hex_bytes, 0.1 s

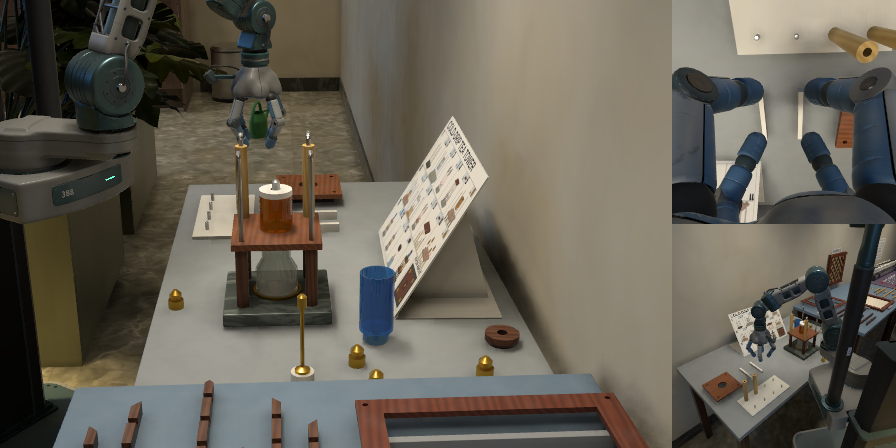R -168 537 1957, 0 100 0, 68 0 73, 55, tips 0 -37 157, 37 0 157, 0 37 157, -37 0 157. Base. Camera 1459, 0 35 94, 100 0 0

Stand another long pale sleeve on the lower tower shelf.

90584983C80C8107F4A81800800800800800800800800800800800800800800800
